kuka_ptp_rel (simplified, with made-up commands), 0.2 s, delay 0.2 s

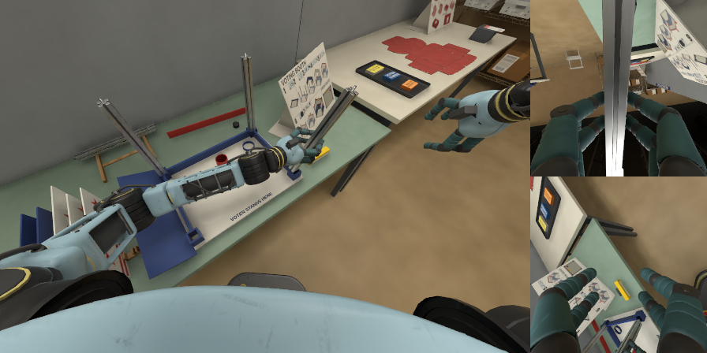R joints 117 89 -101 119 -101 79 32, 487 -398 311, 52 -7 -85, -85 0 -52, 56, tips 19 -37 131, 19 36 131, -19 36 131, -19 -36 131. L joints 44 25 -69 106 0 -28 -51, 526 -114 218, 65 -74 -17, 76 63 18, 19, tips 19 14 130, 19 -21 131, -19 -22 130, -19 13 131. Torso joints 641. Base. Camera 124 3 609, 55 4 -83, 7 -100 0

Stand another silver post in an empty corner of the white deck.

R: GRIP(56.9)
L: PTP_REL {A1 -0.04, A2 -0.52, A3 -0.12, A4 -1.47, A5 0.40, A6 0.88, A7 0.23}
L: GRIP(4.2)
